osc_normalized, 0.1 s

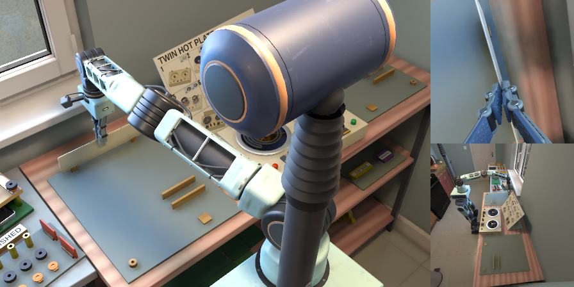R 764 38 89, 14 0 -99, 99 -1 14, 3. Base. Camera -345 502 1085, 58 -47 -67, -64 -77 -1

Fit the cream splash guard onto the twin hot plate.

[-0.084, -0.026, 0.053, 0.001, 0.004, -0.002, 1.00, 0.000, 0.000, 0.000]
